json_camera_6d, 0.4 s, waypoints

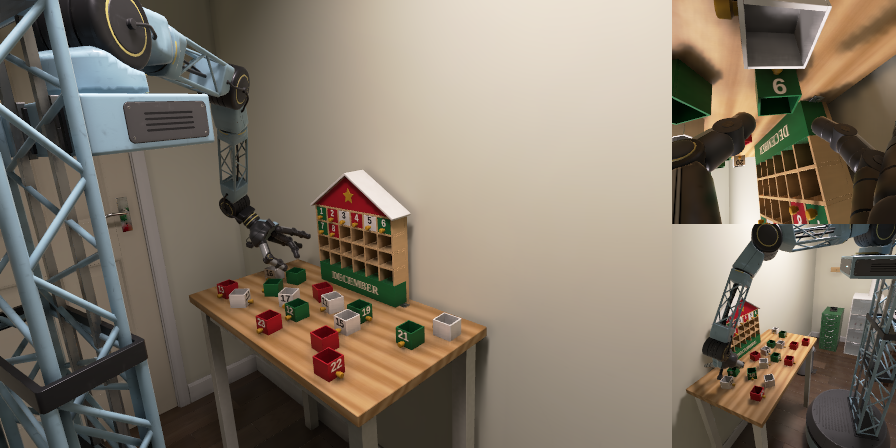R -169 126 1474, 69 72 3, 43 -44 79, 60, tips 0 -42 176, 30 120 161, 0 40 178, -30 125 157. Camera 562, -7 -97 -25
{"arm": {"position": [-0.169, 0.126, 1.474], "rotation": [-0.582, 0.532, 0.615, 0.427, -0.443, 0.788], "gripper": 0.060, "thumb": [0.000, -0.042, 0.176], "index": [0.030, 0.120, 0.161], "middle": [0.000, 0.040, 0.178], "ring": [-0.030, 0.125, 0.157]}}

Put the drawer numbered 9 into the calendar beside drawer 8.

{"arm": {"position": [-0.162, 0.172, 1.485], "rotation": [-0.587, 0.534, 0.608, 0.419, -0.442, 0.793], "gripper": 0.061, "thumb": [0.000, -0.044, 0.176], "index": [0.030, 0.125, 0.157], "middle": [0.000, 0.041, 0.178], "ring": [-0.030, 0.125, 0.156]}}
